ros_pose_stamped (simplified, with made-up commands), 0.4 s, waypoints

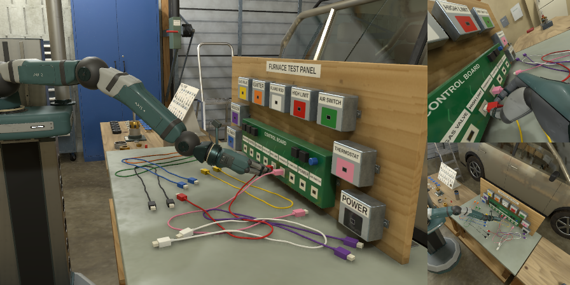R 498 742 61, -11 94 -33, 99 8 -10, 4, tips 12 34 124, 15 61 126, 7 45 63. Base. Camera 1435 280 395, -92 30 -24, 31 95 0
pose: {position: {x: 0.4976, y: 0.7422, z: 0.0606}, orientation: {x: -0.575, y: -0.579, z: -0.362, w: 0.450}}
gripper: {position: 0.0039}
thumb: {thumb_x: 0.0124, thumb_y: 0.0342, thumb_z: 0.1240}
index: {index_x: 0.0154, index_y: 0.0610, index_z: 0.1258}
middle: {middle_x: 0.0066, middle_y: 0.0452, middle_z: 0.0626}
base: {forward: 0.0000, left: 0.0000, turn_left: 0.000}

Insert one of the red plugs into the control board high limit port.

pose: {position: {x: 0.4945, y: 0.7446, z: 0.0639}, orientation: {x: -0.575, y: -0.579, z: -0.365, w: 0.449}}
gripper: {position: 0.0000}
thumb: {thumb_x: 0.0194, thumb_y: 0.0542, thumb_z: 0.1180}
index: {index_x: 0.0188, index_y: 0.0413, index_z: 0.1183}
middle: {middle_x: 0.0066, middle_y: 0.0453, middle_z: 0.0634}
